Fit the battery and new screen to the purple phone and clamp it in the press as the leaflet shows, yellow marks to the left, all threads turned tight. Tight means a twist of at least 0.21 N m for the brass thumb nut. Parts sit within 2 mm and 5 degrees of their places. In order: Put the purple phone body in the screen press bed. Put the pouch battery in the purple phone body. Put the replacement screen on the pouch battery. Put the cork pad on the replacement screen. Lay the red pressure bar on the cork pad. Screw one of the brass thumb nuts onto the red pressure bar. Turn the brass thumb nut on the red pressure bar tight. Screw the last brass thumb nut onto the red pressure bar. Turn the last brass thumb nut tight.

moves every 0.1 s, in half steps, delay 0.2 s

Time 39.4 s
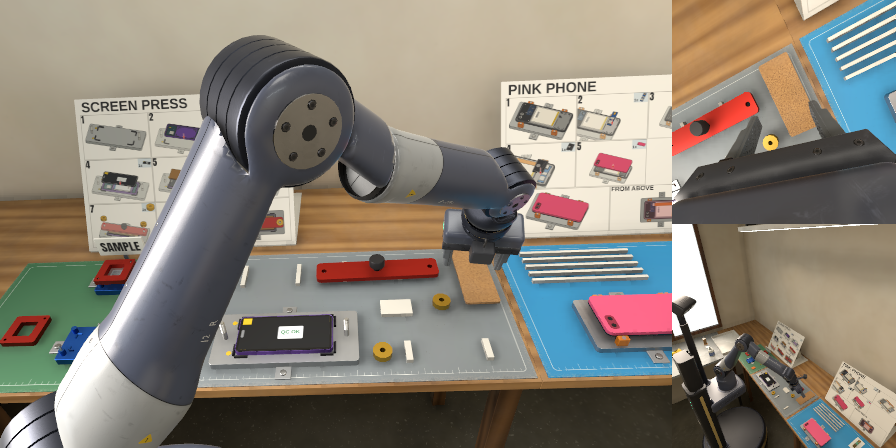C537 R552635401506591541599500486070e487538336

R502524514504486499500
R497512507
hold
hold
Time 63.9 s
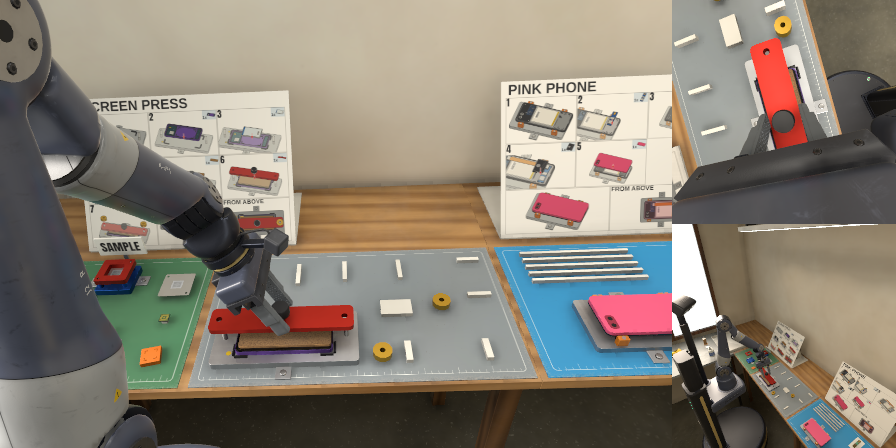C537 R475637373543590500500500400043e441517322

hold
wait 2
R502502500
R500492500
R500490500
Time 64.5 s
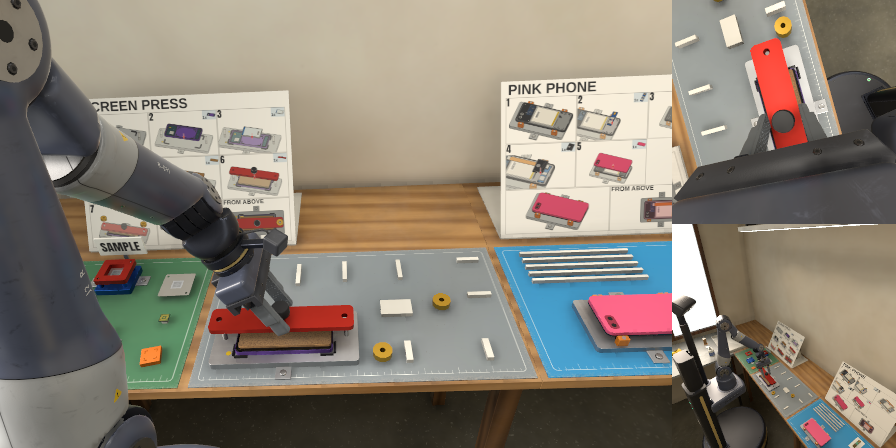C537 R475637373543590500500500400043e441517322

hold
hold
hold
hold
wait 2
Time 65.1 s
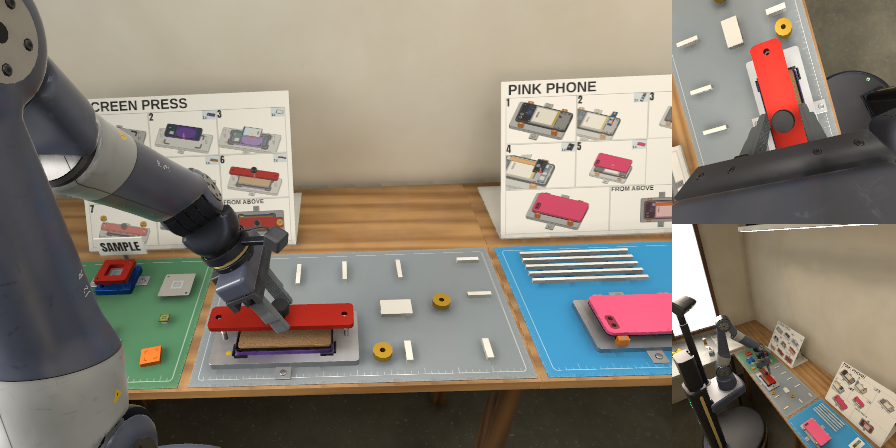C537 R475635374543590500500500400043e441517321

R502500500
R502502500
R502506500
R500508500
R500510500
R500508500
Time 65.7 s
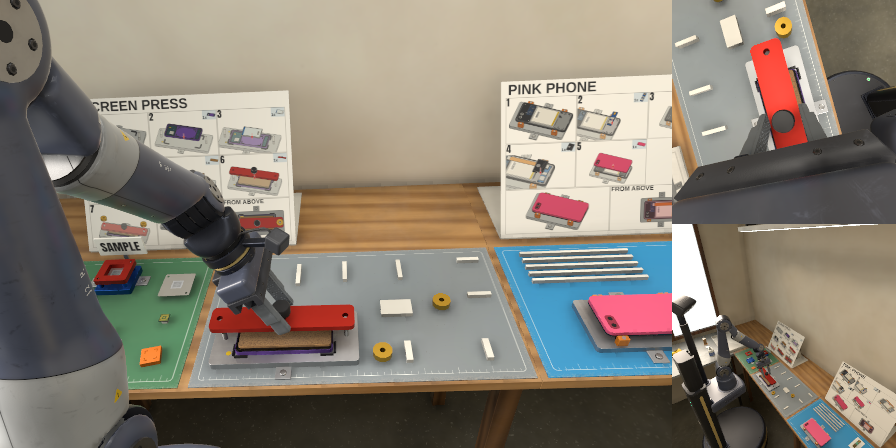C537 R475637374543590500500500400043e441517322

R500504500
hold
hold
hold
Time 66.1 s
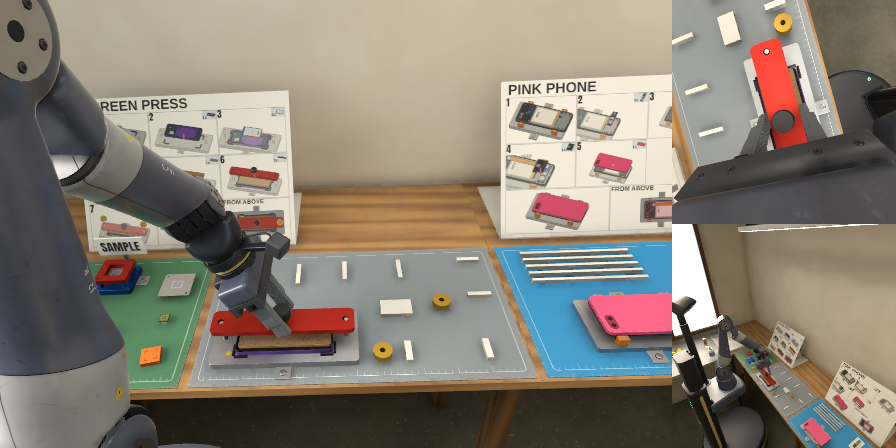C537 R475638374543590500500500400043e441518324

hold
hold
R500506498
R500514498
R500516498
R500516500500500500511
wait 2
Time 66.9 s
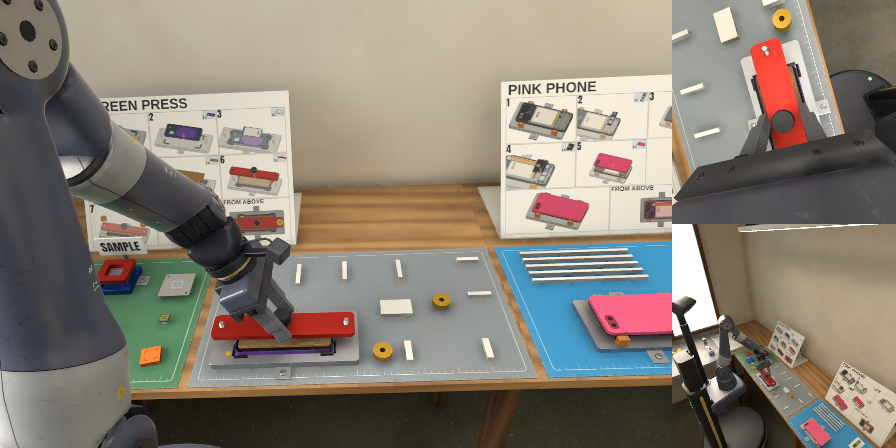C537 R475641373543590500500500400043e442518326

hold
hold
hold
R500500498500500500516
hold
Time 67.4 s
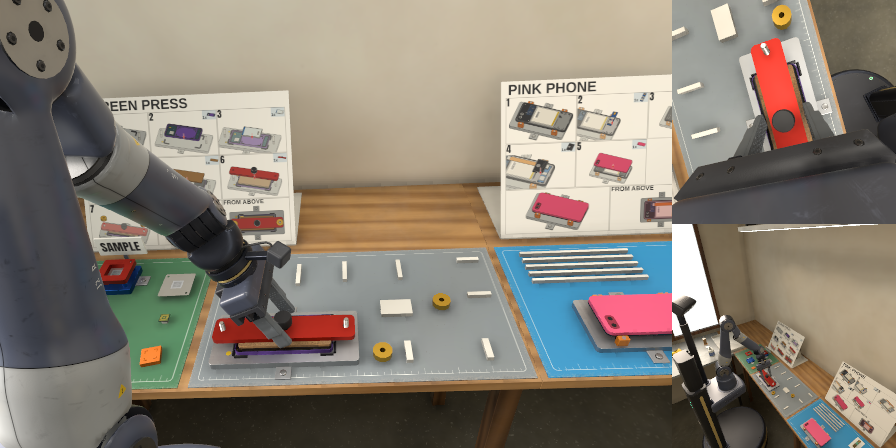C537 R475642374543590500500500400054e442519327

hold
hold
R502504500
R504508499
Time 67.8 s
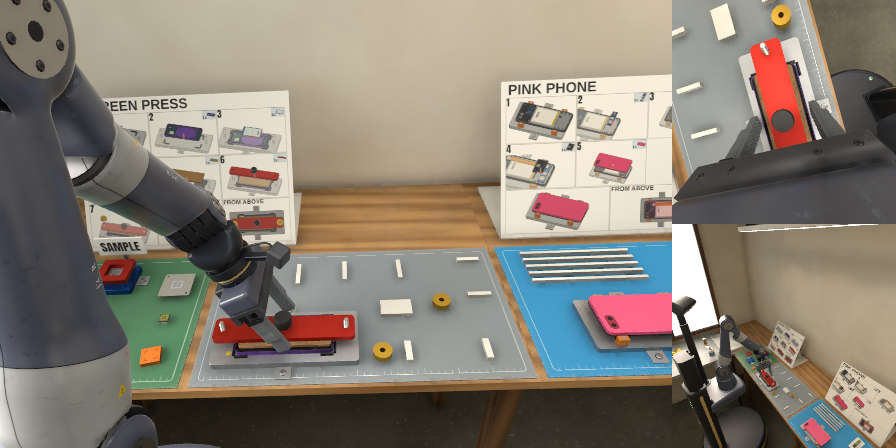C537 R475642373543590500500500400070e442519327

R506508499500500500495
R504504499
R500502500500500500495
R500500500500500500495
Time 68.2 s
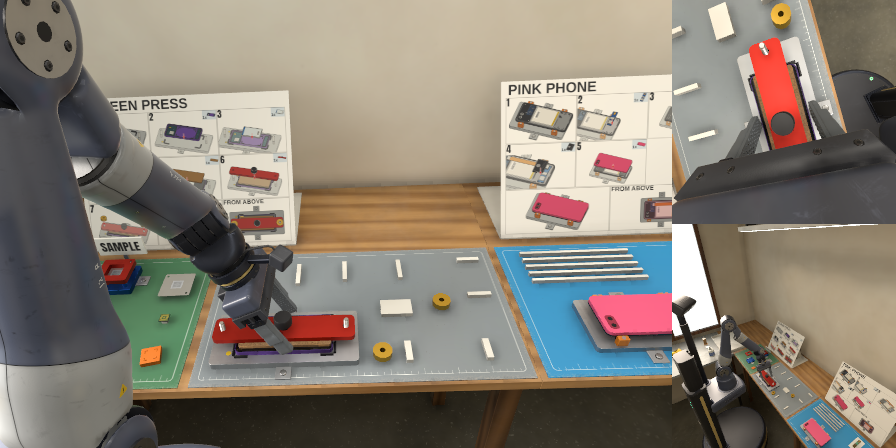C537 R476643373543590500500500400065e442519329

hold
R500500500500500500495
R500500500
R500500498500500502495
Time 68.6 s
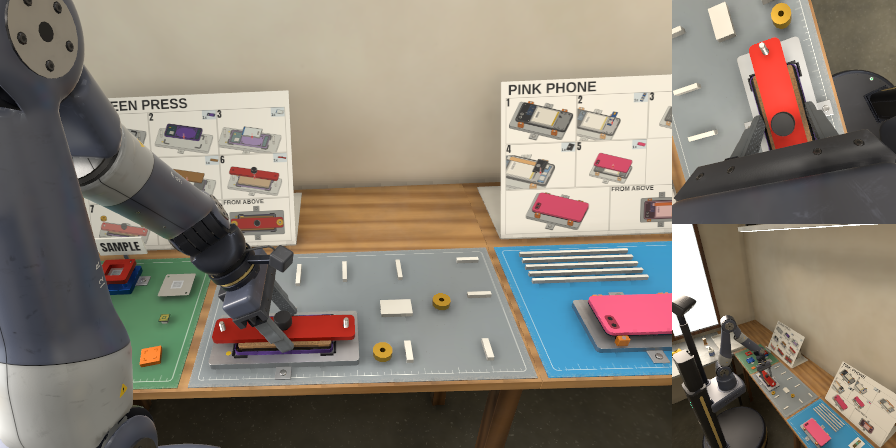C537 R476644374543590500500500400057e442519329

hold
R500500500500500500495
R500500500500500500504
R498500500
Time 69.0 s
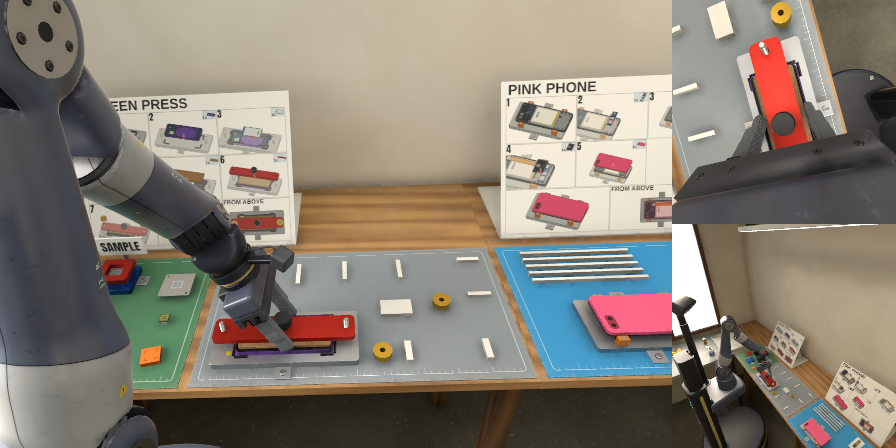C537 R476644373542591500500500400057e442519329

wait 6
R498500500500500500507
hold
hold
R500500498500500500510
R500500498500500500509
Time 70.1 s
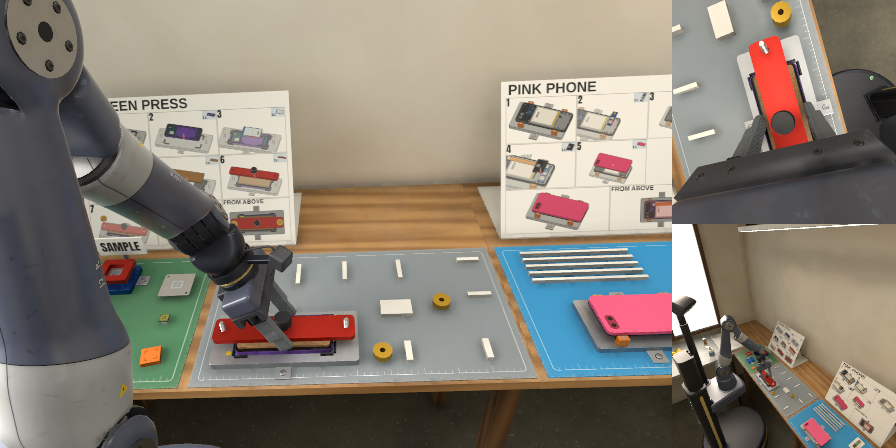C537 R475644374543590500500500400057e442519329

R500498500
hold
hold
hold
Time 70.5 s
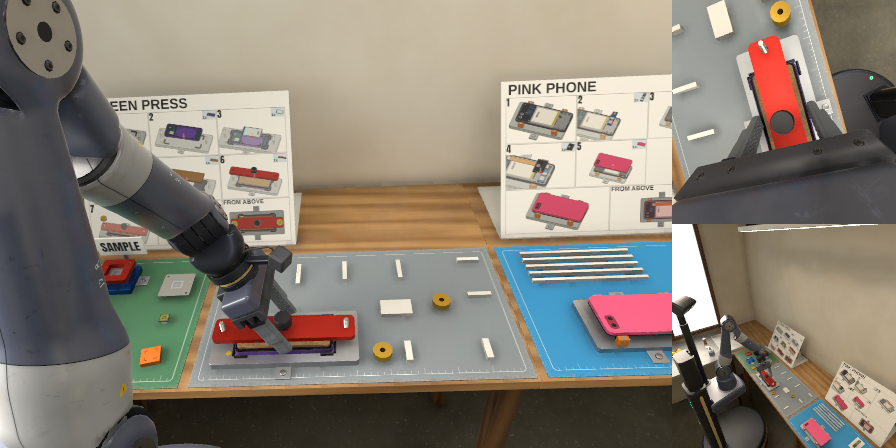C537 R475644373543590500500500400066e442519329

R500476500500498502500
R504452499501496506493
R521436493500492514500
R543438490499490520500
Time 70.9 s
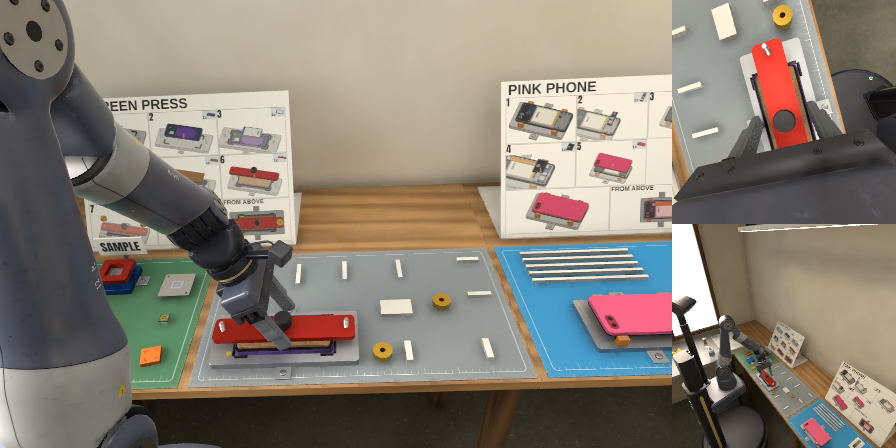C537 R475640374542591500501500400066e442519327

R566458484497488523493
R580484482497488521500
R586498481497488521493
R588502479497488521500
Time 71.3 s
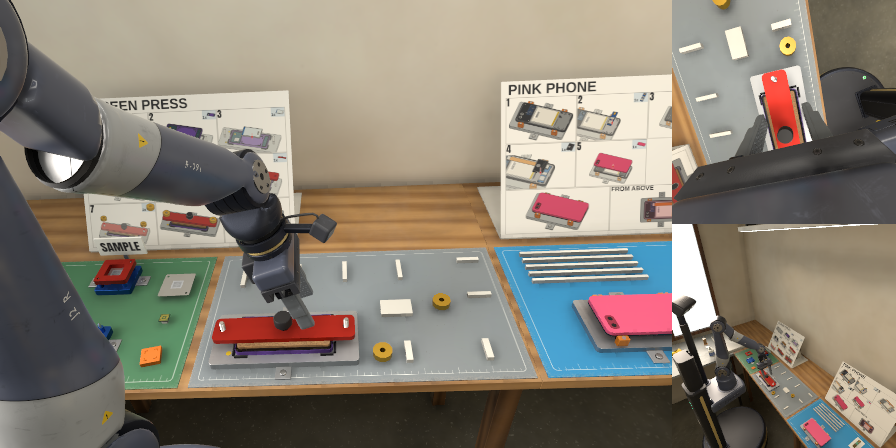C537 R486629371527596503509500400052e442516313

R586514479497486521497
R578528482495486521500
R555546486495488519500
R529556492496490515500
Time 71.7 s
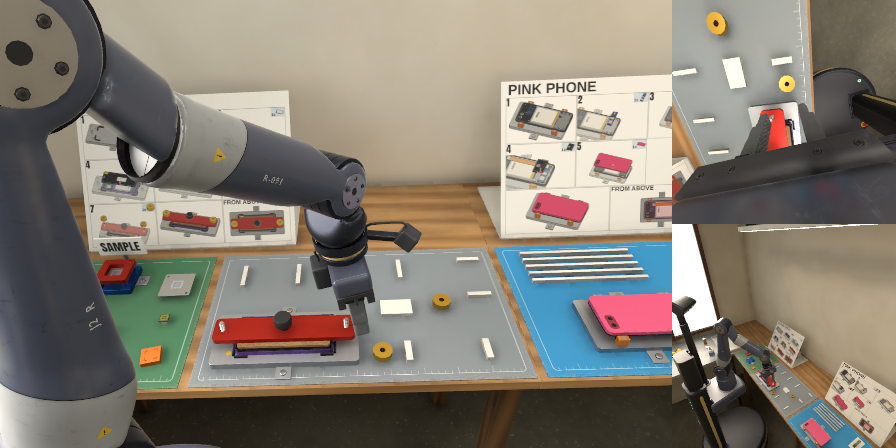C537 R505631367511599503518501402041e451518318

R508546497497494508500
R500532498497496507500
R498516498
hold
